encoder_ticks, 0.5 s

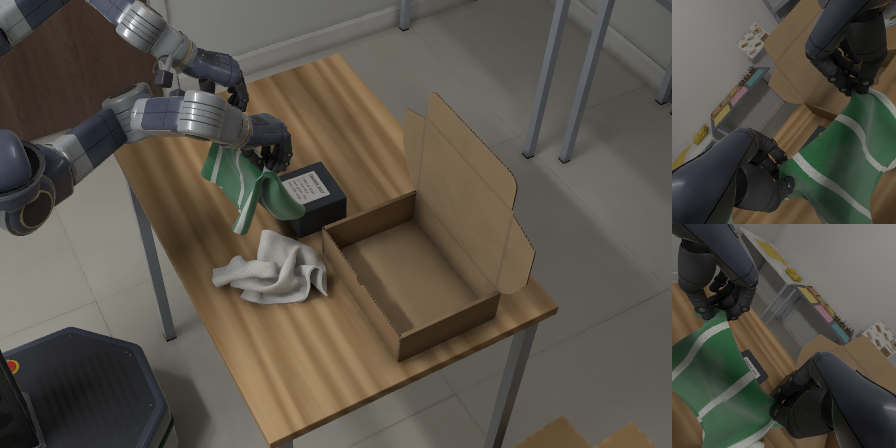R joints -29 82 57 105 -43 -115 -70, 503 -245 277, 9 -1 -100, 94 34 8, 0, tips 18 39 124, 21 54 127, 4 49 125, -12 47 122, -28 49 109. L joints 7 103 -80 90 65 -82 63, 502 -81 274, 9 1 -100, -93 35 -8, 1, tips 17 -45 122, 21 -66 124, 3 -55 128, -13 -55 122, -27 -57 109. Torso joints 562. Base. Camera 77 -1299 1380, 32 58 -75, 88 -47 0
1715,2984,2702,3246,1554,738,1247,0,18,39,124,21,54,127,4,49,125,-12,47,122,-28,49,109,2132,3217,1139,3067,2782,1111,2761,1,17,-45,122,21,-66,124,3,-55,128,-13,-55,122,-27,-57,109,562,0,0,2048

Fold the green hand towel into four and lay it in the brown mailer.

1719,2985,2704,3245,1556,737,1244,1,18,64,113,19,35,119,5,42,121,-13,48,122,-28,50,109,2128,3217,1137,3063,2782,1110,2761,0,18,-63,113,20,-60,122,5,-42,122,-13,-55,122,-27,-57,109,562,11,-75,2047
